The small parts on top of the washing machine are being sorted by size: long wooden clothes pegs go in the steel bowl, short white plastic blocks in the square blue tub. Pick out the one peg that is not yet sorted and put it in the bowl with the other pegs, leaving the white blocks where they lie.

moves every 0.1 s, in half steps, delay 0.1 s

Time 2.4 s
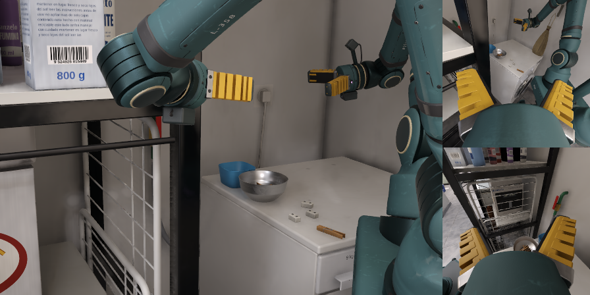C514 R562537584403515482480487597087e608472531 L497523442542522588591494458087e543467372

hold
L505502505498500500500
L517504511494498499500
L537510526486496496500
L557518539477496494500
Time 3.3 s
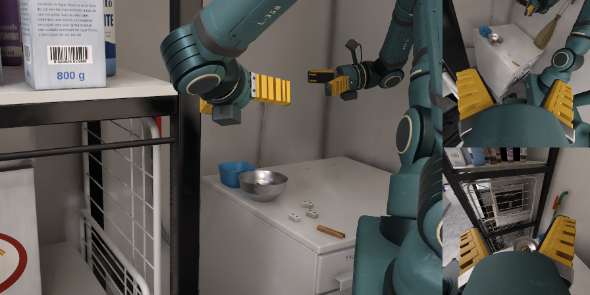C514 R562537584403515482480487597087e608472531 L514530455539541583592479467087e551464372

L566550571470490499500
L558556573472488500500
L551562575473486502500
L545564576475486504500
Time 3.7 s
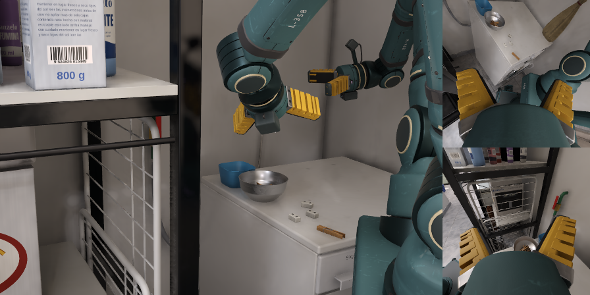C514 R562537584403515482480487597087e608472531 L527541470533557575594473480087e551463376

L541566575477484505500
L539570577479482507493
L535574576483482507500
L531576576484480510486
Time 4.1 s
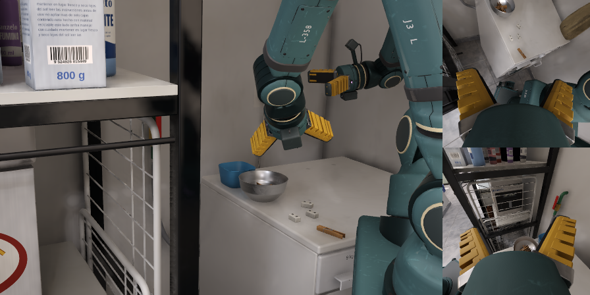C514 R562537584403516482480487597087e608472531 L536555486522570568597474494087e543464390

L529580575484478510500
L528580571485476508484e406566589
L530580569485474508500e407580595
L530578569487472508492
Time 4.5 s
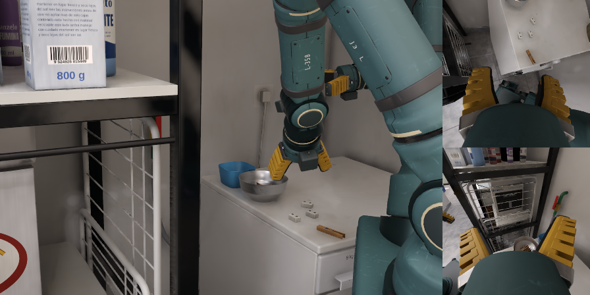C514 R562537584403516482480487597087e608472531 L542572501508578562597481512067e528472409

L536580568487470508500
L541580565487468506491
L546576558485466506500
L551574552483464506492
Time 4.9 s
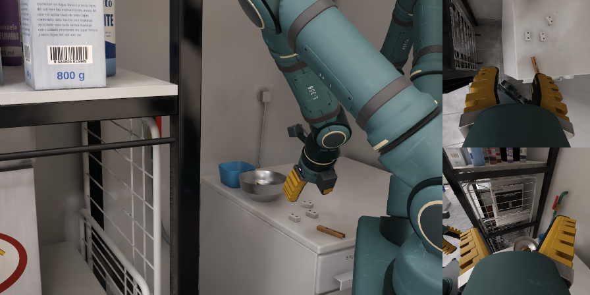C514 R562537584403516482480487597087e608472531 L550588514491584553593488535053e520488433

L556566547483466504500
L560560542484464502500
L560550533484466500500
L561544525484470500500
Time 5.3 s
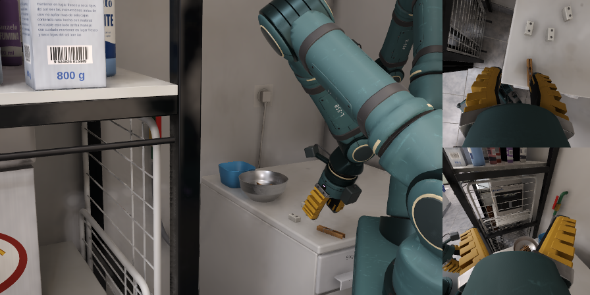C514 R562537584403516482480487597087e608472531 L564602525477590536580496560047e533501460

L548530517488478498500
L531518511492486499500
L515508506496492499500
L508504503498496500500
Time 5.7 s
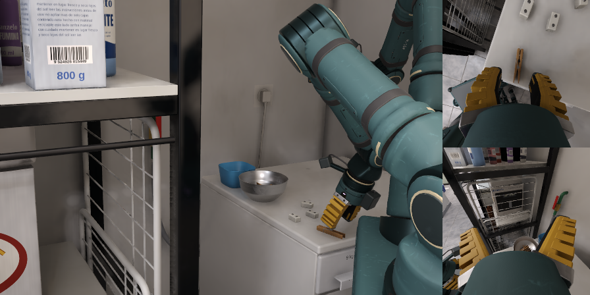C514 R562537584403516482480487597087e608472531 L571607527474593527572500570047e540506467

hold
hold
hold
L493508507500500500482
L488516514
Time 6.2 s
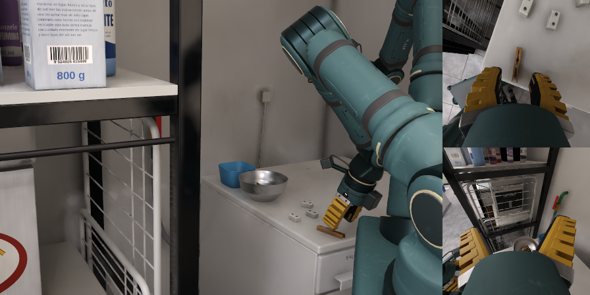C514 R562537584403515482480487597087e608472531 L571607527474593527571500570047e540507468

L483526516502500500500
L486528514
L491528509
L495522505
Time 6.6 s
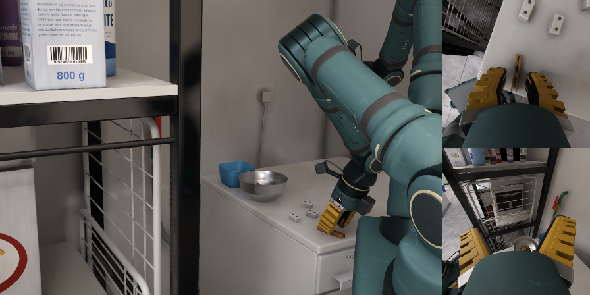C514 R562537584403516482480487597087e608472531 L568612530473592527571500570031e540510470

L498516502
L500508502
L500504500500500500490
L500504500500500500490
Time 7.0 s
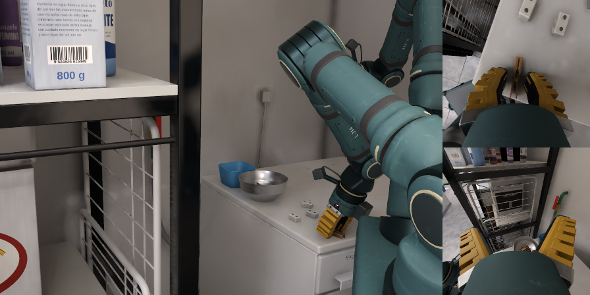C514 R562537584403515482480487597087e608472531 L568615531473592527571500570031e540513471

L500504500500500500490
hold
L500504502500500498484
hold
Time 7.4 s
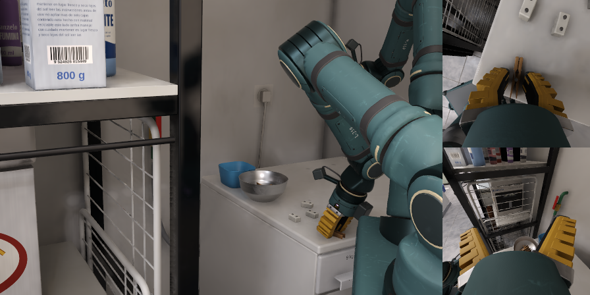C514 R562537584403515482480487597087e608472531 L568615531473592527571500570024e540513471

hold
hold
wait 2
L498494502500502500500
L495480505502504500500
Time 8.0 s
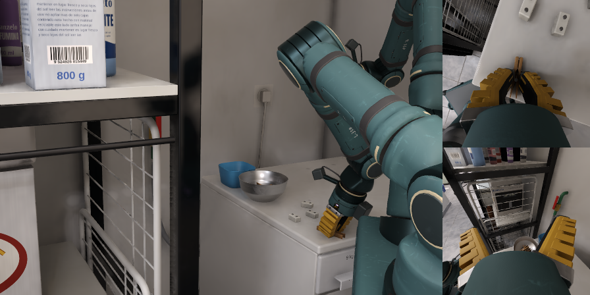C514 R562537584403515482480487597087e608472531 L568615531474593527571499570011e539513471

L490460515502506500500
L485448522502510500500
L472440538502516502500
L462444553502522502500
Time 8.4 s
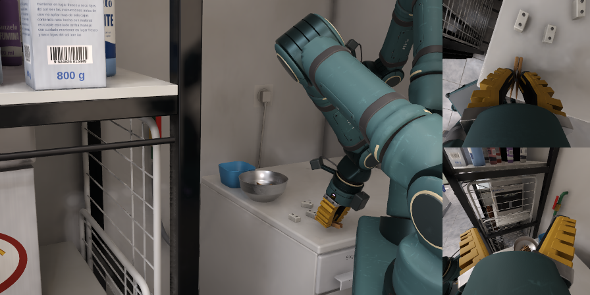C514 R562537584403515482480487597087e608472531 L566608534475592529574499567011e538509468

L451454569504526503500
L446468579504528501500
L443476582504530503500
L441478584504530503500
